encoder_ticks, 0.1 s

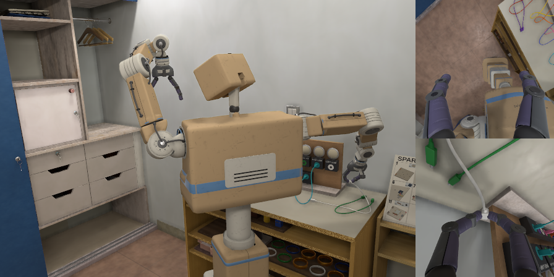R joints 73 108 -112 81 -21 14 4, 227 -732 93, 50 -13 -86, 35 94 6, 7, tips 0 -12 146, 0 12 146. L joints 161 13 -147 66 79 115 13, 333 197 588, 15 -1 -99, 0 -100 1, 126, tips 0 75 146, 0 -74 147. Torso joints 586. Base. Camera -1090 443 741, 93 -28 -23, -30 -95 -5
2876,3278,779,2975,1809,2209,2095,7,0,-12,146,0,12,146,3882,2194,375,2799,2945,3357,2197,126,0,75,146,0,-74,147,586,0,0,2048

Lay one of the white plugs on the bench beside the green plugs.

2906,3240,718,2922,1824,2098,2282,0,0,7,136,0,-16,130,3882,2194,375,2799,2945,3357,2197,126,0,75,146,0,-74,147,586,0,0,2048
